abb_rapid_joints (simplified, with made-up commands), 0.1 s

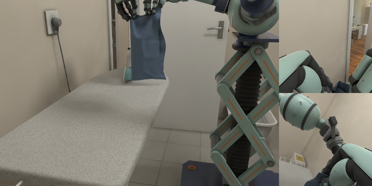R joints 105 2 -91 95 50 -28 64, 461 298 1185, 15 57 -81, 37 72 58, 0, tips 14 39 125, 21 50 125, 3 48 126, -13 47 122. L joints -40 113 44 95 147 -46 -10, 553 296 1172, -7 -55 -83, -91 38 -18, 0, tips 13 -36 125, 21 -47 124, 4 -50 125, -12 -47 122. Torso joints 406. Camera 264 1332 1214, 22 -91 -34, -97 -24 0
T_ROB_R: MoveAbsJ [105.0,2.2,-90.9,94.7,50.1,-27.6,64.1], v10, fine, tool0;
T_ROB_R: g_MoveTo 0.0;
T_ROB_R: Set_thumb [14.1,38.6,125.1];
T_ROB_R: Set_index [21.2,49.8,125.5];
T_ROB_R: Set_middle [3.0,48.1,126.2];
T_ROB_R: Set_ring [-12.7,47.1,121.9];
T_ROB_L: MoveAbsJ [-39.6,113.2,44.1,94.9,146.7,-45.7,-10.2], v10, fine, tool0;
T_ROB_L: g_MoveTo 0.0;
T_ROB_L: Set_thumb [13.3,-36.4,124.9];
T_ROB_L: Set_index [21.3,-46.8,124.4];
T_ROB_L: Set_middle [4.5,-49.5,124.9];
T_ROB_L: Set_ring [-12.3,-47.2,121.8];
Set_torso [406.0];

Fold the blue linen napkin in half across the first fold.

T_ROB_R: MoveAbsJ [100.3,-0.4,-90.0,92.1,43.6,-28.3,65.6], v200, fine, tool0;
T_ROB_R: Set_thumb [16.2,54.3,119.7];
T_ROB_R: Set_index [20.4,40.6,121.6];
T_ROB_R: Set_middle [4.0,43.0,123.6];
T_ROB_R: Set_ring [-12.7,47.7,121.8];
T_ROB_L: MoveAbsJ [-44.6,113.5,46.2,91.4,149.5,-47.9,-16.9], v200, fine, tool0;
T_ROB_L: Set_thumb [15.9,-51.4,119.9];
T_ROB_L: Set_index [20.3,-40.6,121.4];
T_ROB_L: Set_middle [4.2,-47.7,123.8];
T_ROB_L: Set_ring [-12.3,-47.4,121.8];
